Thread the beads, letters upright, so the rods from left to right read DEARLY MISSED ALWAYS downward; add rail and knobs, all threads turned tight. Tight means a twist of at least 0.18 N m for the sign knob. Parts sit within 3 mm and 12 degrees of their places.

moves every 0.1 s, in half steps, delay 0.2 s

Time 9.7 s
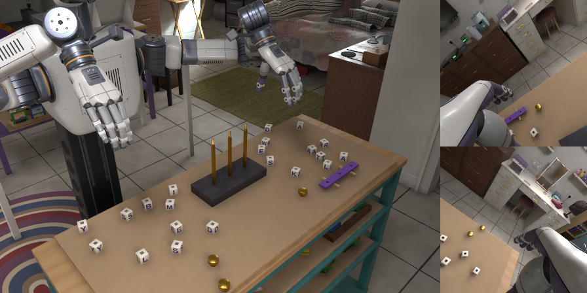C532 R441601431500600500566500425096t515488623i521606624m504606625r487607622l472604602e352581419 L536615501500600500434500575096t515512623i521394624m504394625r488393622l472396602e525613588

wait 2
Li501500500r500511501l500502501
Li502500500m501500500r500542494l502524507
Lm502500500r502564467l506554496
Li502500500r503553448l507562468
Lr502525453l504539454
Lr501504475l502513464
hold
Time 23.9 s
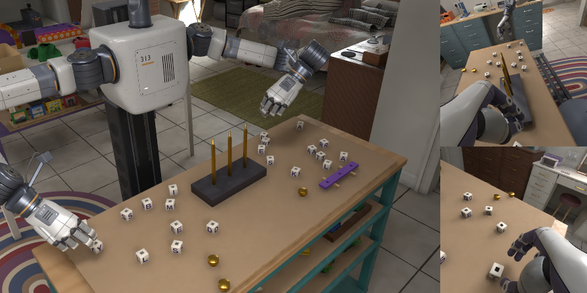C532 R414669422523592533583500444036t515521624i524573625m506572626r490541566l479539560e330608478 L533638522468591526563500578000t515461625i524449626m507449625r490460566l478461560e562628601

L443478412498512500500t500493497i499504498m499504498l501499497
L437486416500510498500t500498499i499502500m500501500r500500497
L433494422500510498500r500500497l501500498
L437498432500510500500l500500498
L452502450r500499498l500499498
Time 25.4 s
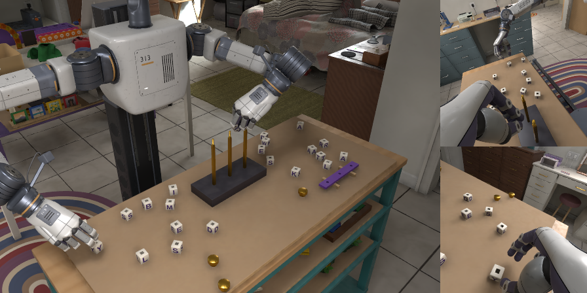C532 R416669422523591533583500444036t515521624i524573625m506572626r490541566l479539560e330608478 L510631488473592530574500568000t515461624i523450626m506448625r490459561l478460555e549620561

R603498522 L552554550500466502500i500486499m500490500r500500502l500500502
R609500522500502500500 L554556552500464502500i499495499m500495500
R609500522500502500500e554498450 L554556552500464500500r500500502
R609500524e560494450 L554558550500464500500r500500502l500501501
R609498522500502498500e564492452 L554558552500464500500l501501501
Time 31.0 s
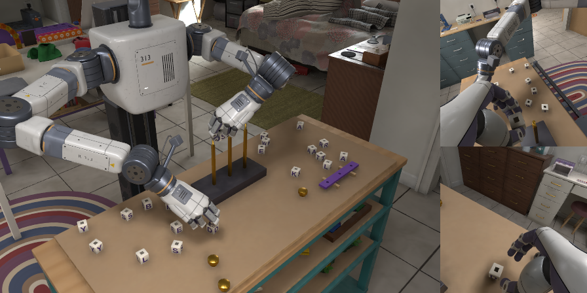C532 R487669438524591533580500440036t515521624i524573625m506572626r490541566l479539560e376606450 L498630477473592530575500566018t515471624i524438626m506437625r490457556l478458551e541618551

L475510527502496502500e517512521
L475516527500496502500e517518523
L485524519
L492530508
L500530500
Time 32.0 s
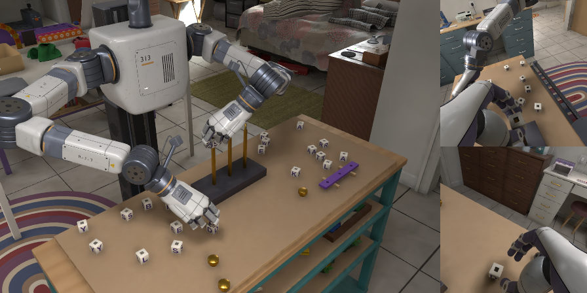C532 R487669438524591533580500440036t515521624i524573625m506572626r490541566l479539560e376607450 L492640483472591530573500568018t515471624i524438626m506437625r490457556l478458551e544626556

R513540514 L500586500
R510534512t500504500i500496500m500494499 L500590500
R506528510 L500586500e495536514
R504522508t500504500i500496500 L500582500
R504512504t500503500i500496500m500496500 L500562500
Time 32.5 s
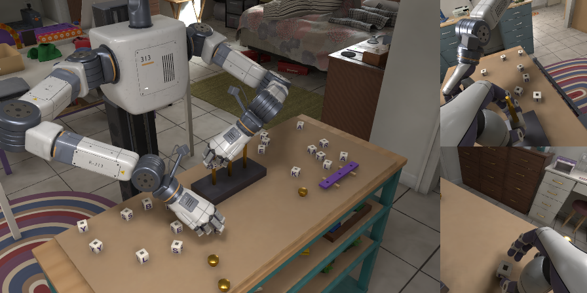C532 R490678441525591532580500440035t515522624i524572625m506571626r490541566l479539560e381609449 L492659483471591530573501568018t515471624i524438626m506437625r490457556l478458551e543636559

R502504502t500503500i500496500m500496500 L500542500t501484496i498509497m500507497
Rt500503500i500496500 L500520500t500495499i499503499m500503499
Rt500503500i500496500m500496500 Lt500501500i500499500m500499500
Rt500499500i500496500m500501500 Lt500503500i501496500m500497500
Ri500496500 Lt500504500i500495500m500495500
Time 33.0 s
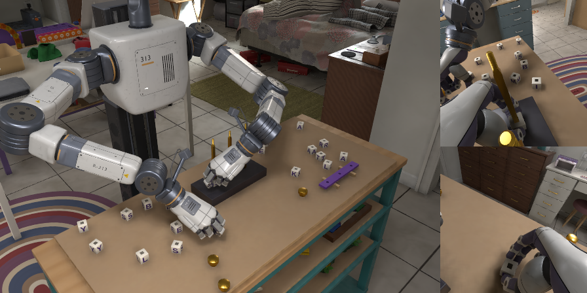C532 R491681442525591532580500440023t515527624i524565625m506564625r490541566l479539560e382610449 L493674483471591530573500568019t515472624i523438626m506437625r490457556l478458551e541642561

Rt500507498i500498499m500497499r500500499l500500499 L500500500t501505500i500492500m500493500r500502504l501502503
Rt501517496i499495498m500493498r500500497l500500498 Lt501502500i500495500m500495500r500501503l500501503
Rt502523493i498492497m500489496l500500497 Li500498500m500498500r500502507l500501504
Rr500500497 Lt500499500r500501504l500501502
Rt502520494i499490497r500500497l501500497 Ll501503504
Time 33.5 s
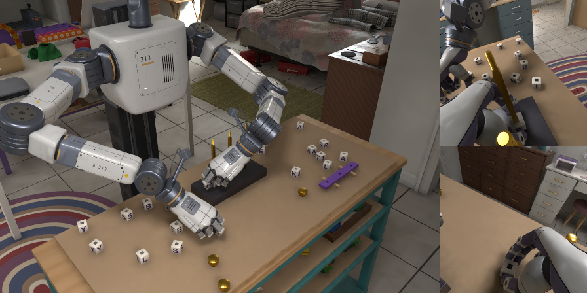C532 R491681442525591532580500440020t515528624i524563625m506563625r490540565l479539559e382610449 L492674483471591530573501568032t515477624i524430626m506430625r490459558l478459553e541642562

R500498500r500500497 L502498498r500500502l501502503
R500486500r500500497l501501498 L508494492r500500502l501501504
R500470502r500500497l500500498 L517490481t500502500i500498500m500497500r500500502l500500502
R504450508500494500500 L535482471r500500502
R509440516500488500500m499489496r500501497l500500498 L549478470500498500500i500498500r500500502
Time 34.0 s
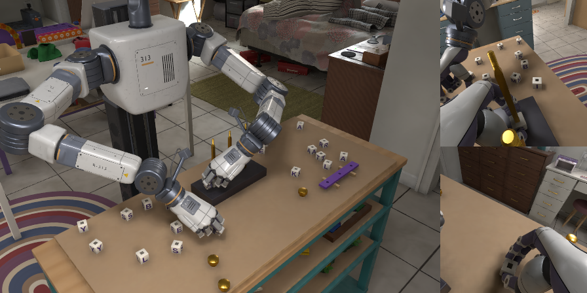C532 R491680442525591532580500440019t515529624i524563625m507563625r490540561l479539555e382610449 L493673482471591530573501568031t515476624i524430626m506430625r490460564l479461558e541642561

R513442526500478500500 L564482496500490500500
R515452533500468500500 L573490527500482500500
R520454541500462500500r499501499l500501499 L582498553500476500500e553502578
R522458545500462500500 L582500563500476500500
R522460543500462500500 L583500569500474500500
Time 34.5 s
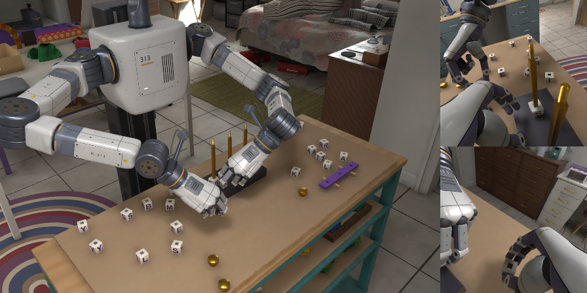C532 R493667447520591535588499452019t515529624i524563625m506563625r490541557l479540552e382606449 L506669480470591528569500573035t515478624i524428626m506427625r490460566l479461559e544638562

R520462543500460500500r500501499l500501499 L579500573502474500500
R520460545500460500500 L571500579502474500500
R520460545502460500500e540490499 L563498586500474500500
R520460545502462502500e546490498 L552500594500474500500e525492621
R522460545500462500500e546490500 L542500599500474500500
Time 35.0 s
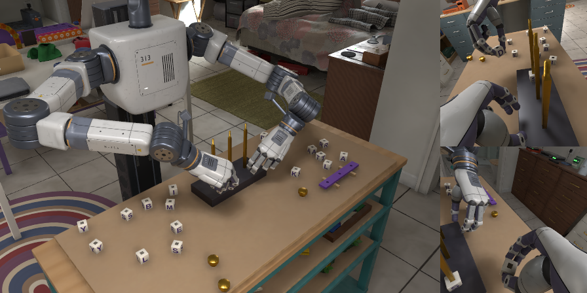C532 R497657457508592539598499482019t515529624i524563625m506563625r490542556l478541551e389606448 L525669495465591522552500585035t515478624i524428626m506427625r490460566l479461559e555640587

R522460545500462500500e550494500 L532498601500474500500
R520460543500462500500 L524500601502476500500
R520460545500462500500 L522498599502478500500
R520464547500462500500 L515504591502480500500t500496500i500504500m500504500
R522460545500460500500 L513498568500484500500t500494499i500504499m500502499r500500499l500499500
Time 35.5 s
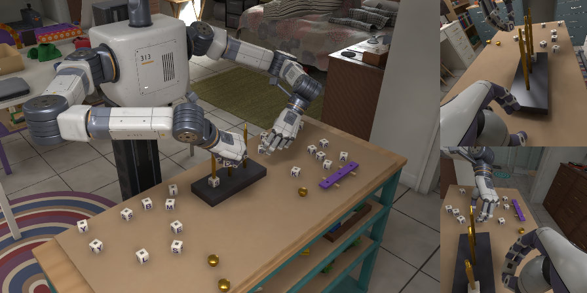C532 R503645470493591540598500520019t515529624i524563625m506563625r490542556l478541551e401603448 L537668522461591511528500596035t515478624i524428626m506427625r490460566l479461559e558635620

R522460545500460500500 L508500544500490500500t500497500i500503500m500504500r499500500
R522460545500462500500 L505500520t500494499i499504499m500503499r500500499
R520460543500464502500e563480520 Lt500501500i500500501m500502500r500500501
R517466537500468502500e553482520 Lt500496499i500503499r500500499
R513476528500476500500e543484516 Lt500503501i500498500r500500501
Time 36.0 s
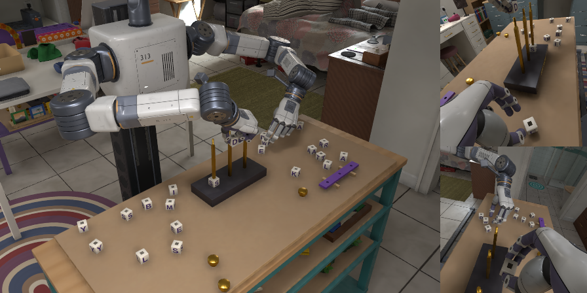C532 R507636482480592535586499552019t515529624i524563625m506563625r490542556l478541551e417602451 L540669538460591507517500599027t515474624i524432625m506431625r490460566l478461559e555628639

R507486516e524490509 Lt500502501i500499500
R500496504500496500500e504502502 Lm500500501
Re500502500
hold
hold
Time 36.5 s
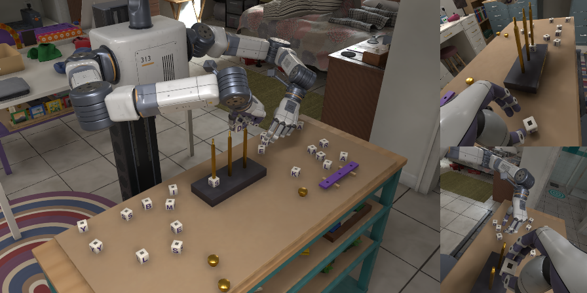C532 R510630488473592530575500566019t515529624i524563625m506563625r490542556l478541551e426599454 L540669538460591507517500599027t515475624i524432625m506432625r490460566l478461559e556630639

R494502510 L498508500
R485506521500500498500 L492520498500498500500
R479512527500498498500 L484532499
R479518527500498498500 L480540499
R489524518 L482540501
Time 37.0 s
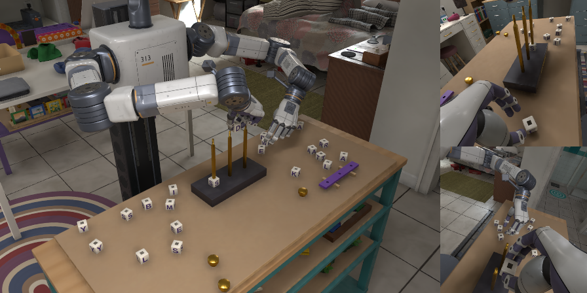C532 R508631490474592530575500566019t515529624i524563625m506563625r490542556l478541551e424599454 L539671538460591507516500599028t515475624i524432626m506432626r490460566l478461559e555630639

R496530506 L484536501t500494500i500505500m500506500
R500530500 L488528502
R500532500 L490520500i500506500m500506500
R500536500t503519494m500489495r500501500e496512498 L494512502t500499499i500501499m500501499
R500542500e496514498 Lt501490498i499504499m500504498r500500499
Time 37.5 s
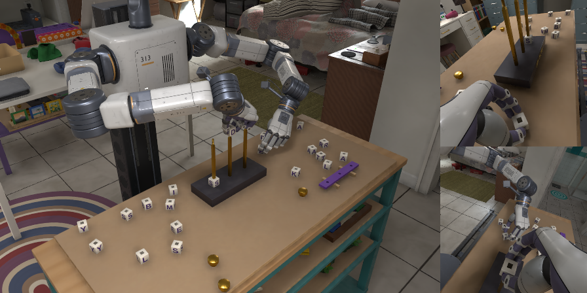C532 R506637493474592530574499567019t515529624i524563625m506563625r490542556l478541551e422603453 L535680538460591507516500599022t515472625i524435626m506435626r490460566l478461559e554633639

R500558500e498526498 Lt501482494i499507497m500508496r500500497l501500497
R500578500e500538500 Lt502477493i499510497m500510496
R502586500e502542502 Li499510497r500500497
R500588500e502538502 L500498498m499510496r500500497l501500498
R500586500 L500486498i498510497r500500497l501500498
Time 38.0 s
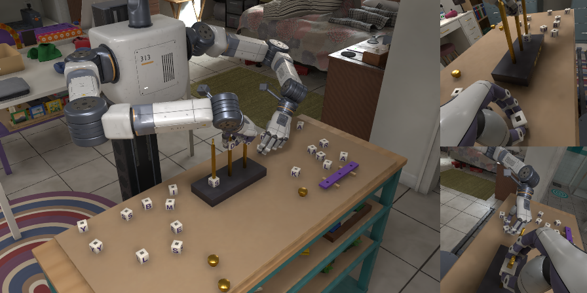C532 R506650493474592530574499567019t516529624i524563625m507562625r490543556l478541551e421609452 L534681538460591507516500599019t515470624i524436625m506437625r490460564l479460557e554633639

R500582502 L500468498m499511496r500500497l500500498
R500560500 L502448488498502500500
R500540500t501515496i498493498m499492497 L499442478500506500500r500499497l500500498
R500520500t500505499i499498499m500497499 L497444460500510500500
Rt500499500i500501500m500501500 L498454446500516500500e519510427
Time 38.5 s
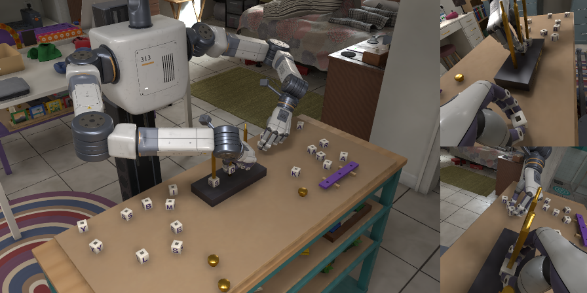C532 R506671493474592530574499567019t516529624i524563625m507562625r490543556l478541551e422619453 L534675537460591507517500599019t515470624i523436625m506437625r490460560l479460554e555632639

Rt500497500i501503500m500503500 L498462438500520500500r500499498l500499498
R502500498t500496500i501505500m500505500 L498464436500520500500
R510494490 L496466436500518500500
R517488477t500495500i500506500m500507500r500499502l500499501 L498466436500518500500r499499499l500499499
R524480459500502500500t499497500r500497503l500499503 L496466436500518500500
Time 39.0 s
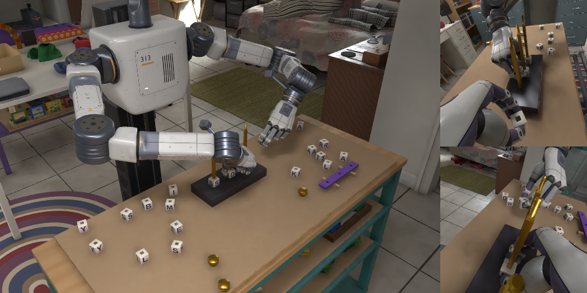C532 R506674493474592530574499567025t516525624i524566625m507565625r490543556l478541551e422620454 L533664524461591512530500595019t515470624i523436625m506437625r490459557l479460551e559634621

R520476445500506500500r500497505e510482502 L492464436500518500500
R492480438500518500500r500499506l501499506 L486462440500520500500
R460490439500530500500r500500505l501500504 L482460443500520500500
R436494438500538500500i499501500r500499503l500500503 L474456447500520500500
R428496441500540500500r500500502l500500502 L466454449500520498500
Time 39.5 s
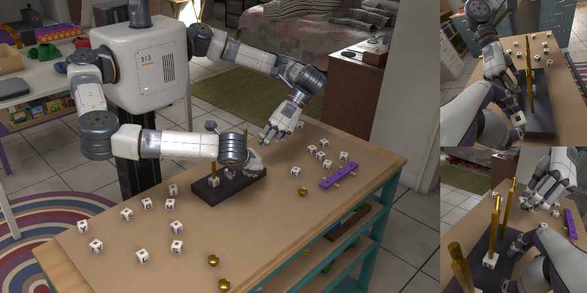C532 R509669483475592531578499563035t515521624i524572625m507572625r490540561l478540554e423618453 L532655508463591519545500589019t515470624i523436625m506437625r490458556l478459551e560634597

R426496447500540500500r500500502e387484484 L462456455500520498500
R426498453500538500500e392480492 L459456462498520500500
R422498457500538500500l500500501 L455456468498520500500
R420500461500538500500 L453456472500518500500
R417500465500540500500 L449454472500518500500
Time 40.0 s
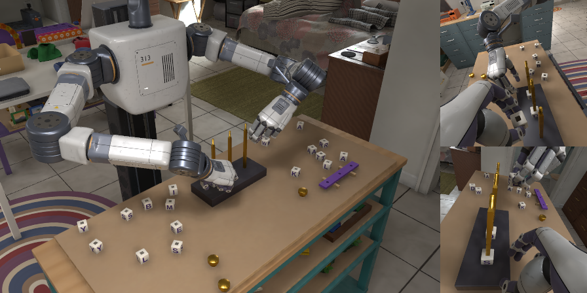C532 R492668468488592538595499532036t515521624i523572625m507572625r490540565l478540559e395615448 L524643496468591525561500579019t515470624i523436625m506437625r490458556l478459551e556628578

R417500471500538500500l501499501 L451456474500518500500
R413500475502538500500 L459464478500516500500e480468455
R411500479502538500500 L469474485500512500500
R411500481500538500500 L484486493
R413500481500538500500
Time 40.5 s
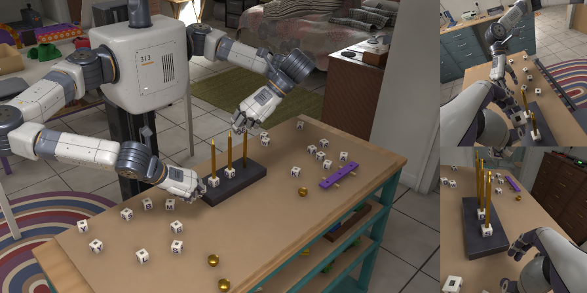C532 R471668460502592540600499498036t515521624i523572625m507572625r490540566l479539560e367612453 L512632489472591530573500568019t515470624i523436625m506437625r490458556l478459551e551621564

R411502481500538502500
R409502481502538502500
R411502481502538500500
R411500481500538500500
R411500481500540500500
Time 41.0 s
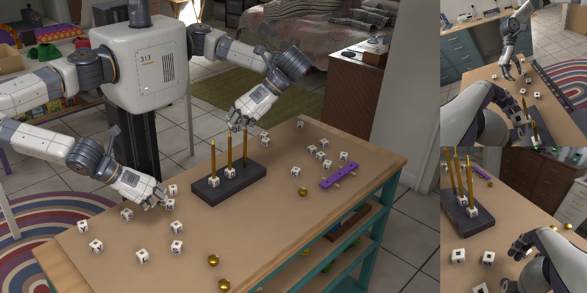C532 R449668455515591537593499464036t515521624i523572625m507572625r490540566l479539560e341610468 L510630488473591530575500567019t515470624i523436625m506437625r490458556l478459551e550619562

R411500481500538500500e435490580
R411502481500538502500e443492580
R411502481500538502500e449492582
R413500483502538500500e455486582
R413502483502538500500e463490579 Lt501479493m500510496r500499500
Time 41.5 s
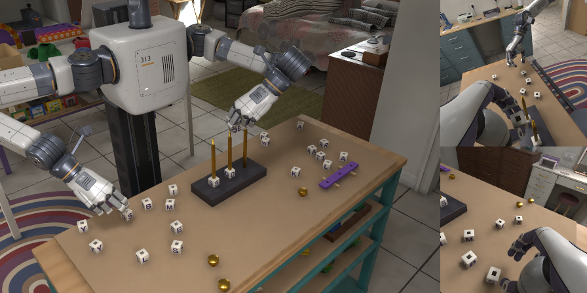C532 R426668450527591530575499434036t515521624i523572625m507572625r490540566l479539560e323607488 L510630488473591530575500567019t515470624i523436625m506437625r490458556l478459551e550619562

R413502483500538500500
R415502483500536502500
R435500486500528502500
R456500490500520500500
R480500495
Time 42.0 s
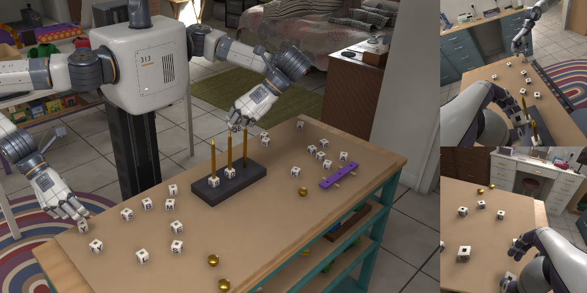C532 R404669445536591520549500413036t515521624i523572625m507572625r490540566l479539560e314603508 L510630488473591530575500567018t515470624i523436625m506437625r490457556l478459551e550619562

hold
hold
R504510500 L490502510
R508520502 L481506519498502500500
R514534501502498502500 L477514523
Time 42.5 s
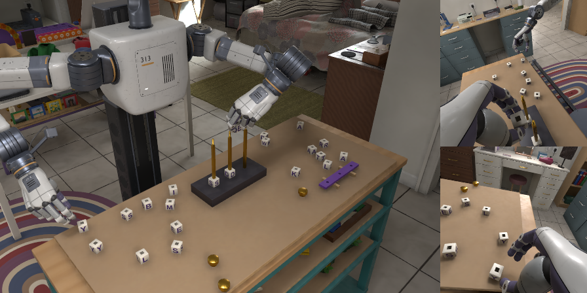C532 R398669443538591516541499409036t515521624i523572625m507572625r490540566l479539560e313602513 L510630488473591530575500567018t515470624i523436625m506437625r490457556l478459551e550619562

R520540501 L481520521498502498500
R518540503 L488526512
R514534505t500505500i500496500m499496500e505514482 L496530504
R510528506e503510486 L498532500
R508520504m500496500e504506488 L500532500
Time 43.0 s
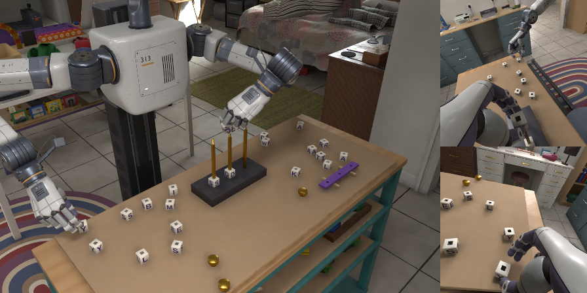C532 R402677444537591518542501409036t515521624i523572625m507572625r490540566l479539560e314602507 L505634492474592529575500566018t515470624i523436625m506437625r490457556l478459551e551623565

R506514502t500504500i500496500m500496500 L500542500
Rt500504500i500496500m500496500 L502552500
Rm500496500 L500570500
Rt499504500i500496500m500496500 L500582500
Rt499499500i500496500m500501500 L500590500
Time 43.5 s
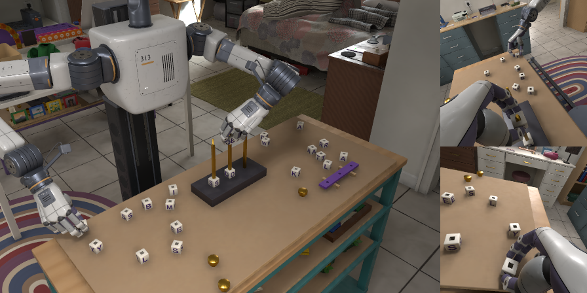C532 R404681445537591518542501409024t516528624i523566625m506566625r490540566l479539560e315604504 L505645493474592529575500566018t515470624i523436625m506437625r490457556l478459551e551629567

R500498500t500501500i500501500m500499500 L500584498
R500486500t501509498i500498499m500496499r500500499l500500499 L500566500
R500470500t502518495i499494498m500492497r500500497l500500497 L500544500t501484495i499507498m499508497e498516508
R510452504500494500500t502522493i499490497m499490496l501500497 L500520500t500494499i500502500m500503499e502504506
R524440507500488500500r500500497 Lt500501500i500499500m500499500
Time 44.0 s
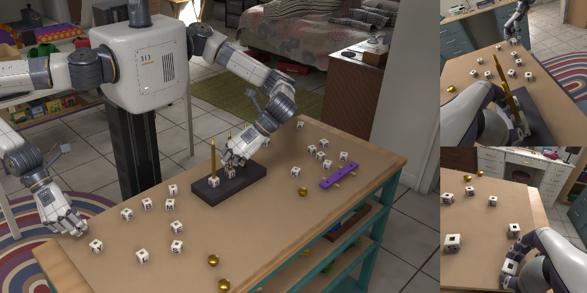C532 R404680445537591518542501409022t515528625i523565625m506564625r490540566l479539560e315604504 L505665493474592530575500566018t515470624i523436625m507437625r490457556l478459551e549639571

R540444511500478500500i499489497m499489496r500500497l501501497 L500500500t500503500i500497500m500497500
R555456514500468500500 L500500498t500505500i500495500m500495500
R565464516500462500500r500500497 L508496490t500505500i500494500m500494500r500501502l500500503
R567466518500462500500t502521493r500500497l500500498 L519488477t500505500i500495500m500495500r500502507l500501503
R569468519500462498500 L537482469500498500500t500504500m500496500r500502506l501502506
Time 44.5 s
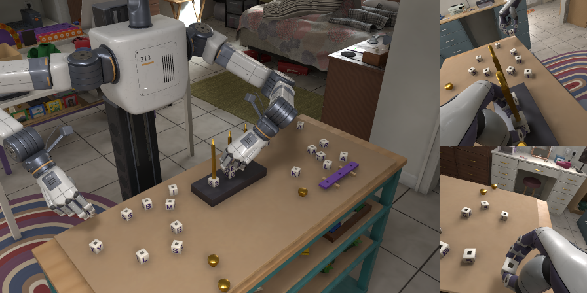C532 R411668447533592523555501416019t516530624i524564625m506564625r490540561l479540555e316603503 L505667493474592529575500566025t515473625i524433625m506434626r490457556l478459551e549639571

R569468517500462498500r500501497l500500498 L553478468498492500500t500502500r500501503l500501503
R569466517500462500500 L560484486498480500500i500499500r500500502
R569466519500464500500 L560494508500468500500r500500502l500500502
R571466521500462500500r499501499l500501499 L561502526500462500500
R569466519500462500500 L561502532500462502500r500500502
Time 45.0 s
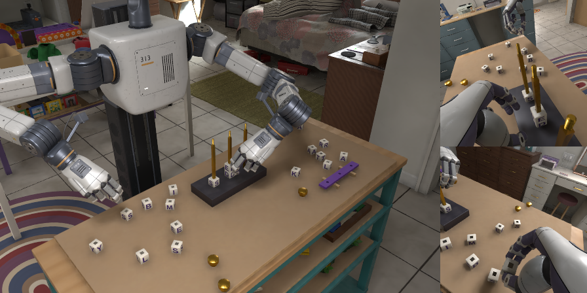C532 R428659452524592532580500440019t516530624i524564625m506564625r491541557l479540553e323606487 L515663486472592527571501570035t515479625i524428625m506428626r490459562l478460556e549636568

R569466519500462500500 L561504532500460502500r500500502l501500502e529502575
R569468519502464500500i498490497r500502499l500501499 L561504532500460500500
R569466519502464498500 L561504534500462500500
R569466519500462498500e574494441 L559504534500462500500
R569466519500462500500 L561504534500460500500
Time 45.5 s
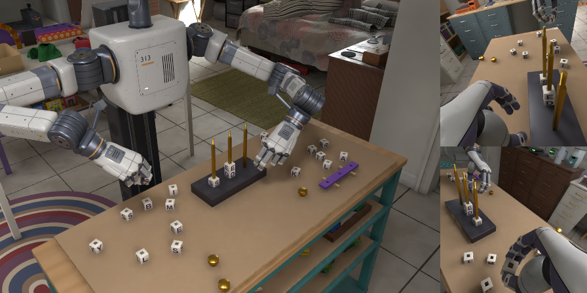C532 R445650458512591539595501469019t516530624i524564625m506563625r490542556l478541551e338608470 L531664493464592516543501590036t515479625i524428625m506427626r490459566l479460559e556637586

R569468519500464500500 L559504534500462500500
R569468521500464500500 L561506534500462500500
R569466521500462500500 L559504532500460502500
R569468521500462500500 L559504534500460502500
R567470522500462500500e597480470 L559502534500462500500e503496534
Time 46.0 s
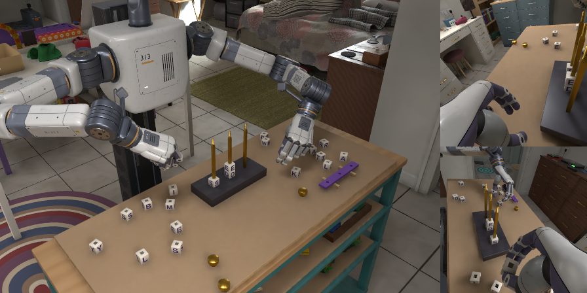C532 R462642463499591541600500502019t516530624i523564625m506563625r490543556l478542551e359607456 L546665501460592503510501600036t515479625i524428625m506427626r490459566l479460559e559636604

R567472522500462500500e599476476 L559504534500462500500e504486556
R567474522500464500500 L557504534500462500500e502484556
R565478526500464500500 L559504534500460500500e500484552
R565480530500464500500 L557502532500462500500
R567486532500464500500 L557504532500462500500
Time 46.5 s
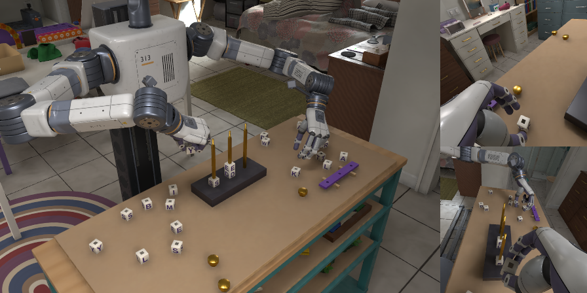C532 R479634468485591538593501536019t516530624i523564625m506563625r490543556l478542551e385603449 L561666510461591489475501597036t515479625i524428625m506427626r490459566l479460559e560633619

R567490534500464498500 L557504532500460500500
R555494528500472500500 L559504534500460500500
R537496519500482500500 L557504534500462500500
R516498509500490500500 L557504532500462500500
L555504532500462500500
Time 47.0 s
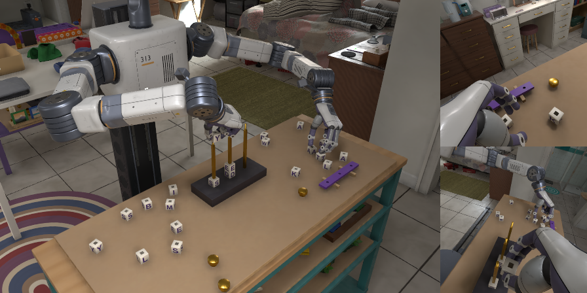C532 R496631476474591532578500563019t516530624i523564625m506563625r490543556l478542551e411602450 L577667517467591476443501582036t515479625i524428625m506427626r490459566l479460559e558630629

L557502532500460500500
L557502532500460500500
L557504532500460500500
L555504530500462500500
L545504524502470500500
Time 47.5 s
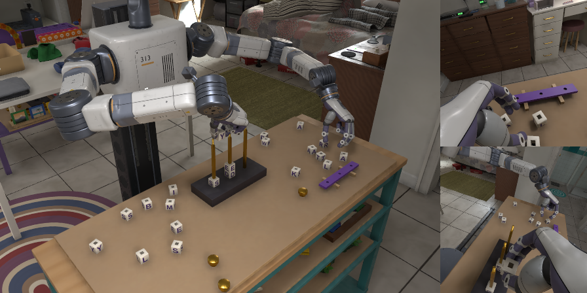C532 R498630477473591530575500566019t516530624i523564625m506563625r490543556l478542551e415602451 L592668526477591466418500557036t515479625i524428625m506427626r490459566l479460559e557628635

L535502519502478500500
Rt501520493 L518502509500488500500
hold
hold
hold
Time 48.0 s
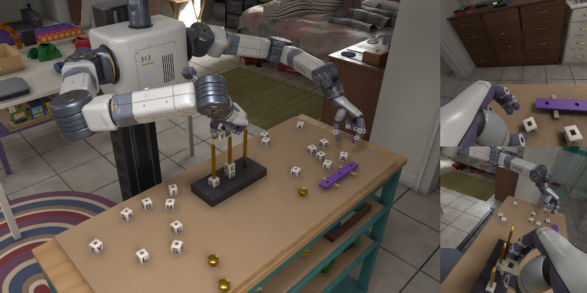C532 R498630477473591530575500566019t515530624i523564625m506563625r490543556l478542551e415602451 L603668531485591462407500536036t515479625i524428625m506427626r490459566l479460559e557628637

hold
R492502510500498500500e490494498 L498508496
R483506523 L498520492
R477512529500496498500 L495534486502498500500
R479520527 L495542482
R487526515 L495540482
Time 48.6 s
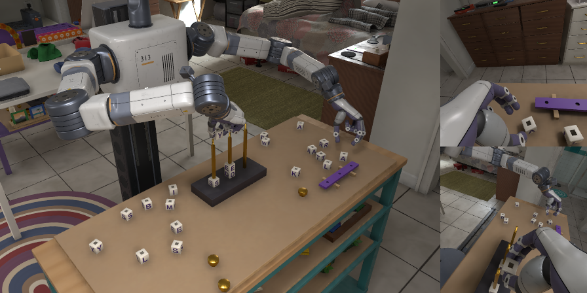C532 R495631480473591530574500567019t515530624i523564625m506563625r490543556l478542551e413601450 L603671530485591462407500536036t515479625i524428625m506427626r490459566l479460559e557628636

R496530506 L495534484t500494500i500505500m500506500
R500532502 L496528488
R500534500 L498522492t500494500i500505500m500506500
R500540498 L498512496t500495500i500505500m500506500
R500550500e498516498 Lt500495500i500505500m500506500
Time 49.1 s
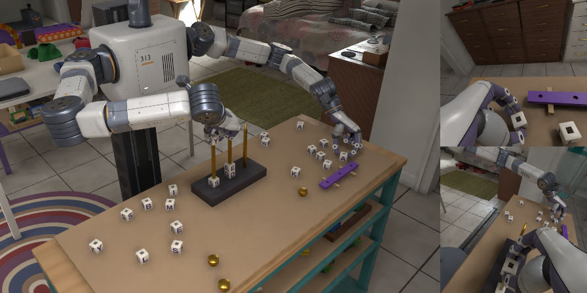C532 R493638483473592530574500568019t515530624i523564625m506563625r490543556l478542551e410605449 L601680526486591462406500535026t515474625i524432625m506433626r490459566l479460559e557633632

R500568500 Lt500495500i500505500m500506500e504492500
R500582500 Lt500496499i500502500m500503499
R500590500 Lt501487496i499505498m499506497r500500498l500500499
R500586500 L500500498t502479493i499508497m499509495r500500497l500500497
R500566500 L500486498t502477492i498510497m499511495
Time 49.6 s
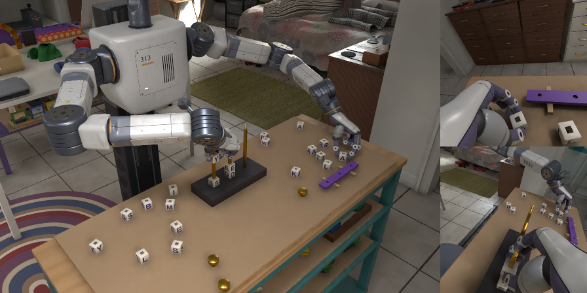C532 R493655483473591530574500568019t515530624i523564625m506563625r490543556l478542551e409611449 L601681526486591462406500535021t515472625i524436626m507437626r490459566l479460559e557633632

R500546500t501515496i499492498m500492497 L498468498500502500500i499511497m500512495r500500497
R500522500t500505499i500497499m500497499 L488450494500506500500r500500497l501499498
Rt500499500i500501500m500501500 L476440489500514500500l501499498
Rt500497500i500503500m500503500 L459450482500524500500r500500497l501499498
R502498498t500496500i500505500m500505500 L447462474500532500500
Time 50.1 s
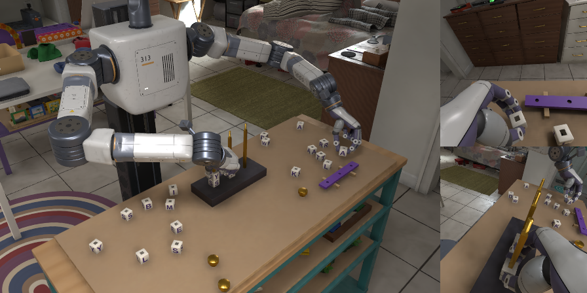C532 R493668483473591530574500568020t515529624i523564625m506564625r490543556l478542551e409619450 L599674525485591463407500538018t515470624i524436625m507437626r490459561l479460555e557631632

R510494490 L439470468500538500500r500499497l500500498
R519488477t500496500i500504500m500505500r500499502l500499501 L437472466500540500500
R522480459t500496500i500503500m500504500r500498504l500499504 L433474466500540502500
R516478447500506500500i500503500r500497505l500499503e514486501 L435474466500538502500r500499498l500499498
R484486441500520500500r500499506l501499505e468482491 L435472466500538500500
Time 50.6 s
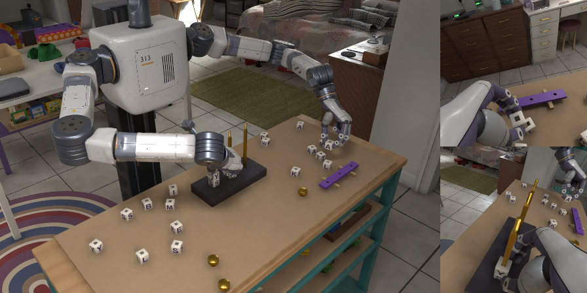C532 R496666480473592530574500568031t515524624i523570625m506570625r490542557l478541551e411619450 L584665518474592469423500564018t515470624i524436625m507437626r490459558l479459553e559629630

R446496442500532500500l500500503 L433472466500538500500
R416504443500538500500r500500504l500500503 L431472467500540500500e507500466
R408504445500540500500l500500502 L431470467500540500500
R408506445500540500500r500500502 L433474466500538500500
R410506445500538500500 L435476466500538502500
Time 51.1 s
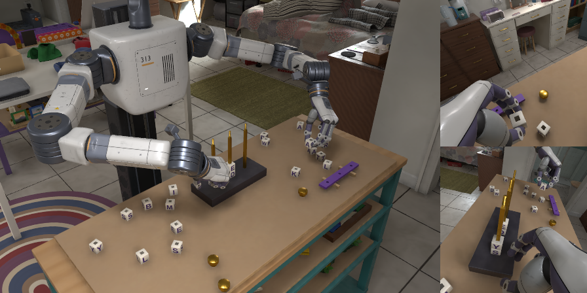C532 R485664465480592535587500549036t515522624i523572625m506572625r490541564l478540557e399616449 L567657510465592480450500586018t515470624i524436625m507437626r490458556l478458551e560630622

R410506445500538500500r500500501l500500501 L437474466500538502500
R408506445500540500500 L435474466500538500500
R410506447500540500500e397482534 L433472466500538500500
R410506447500538500500l501499501 L433474466500538500500
R410504445500538500500 L433474466500540502500
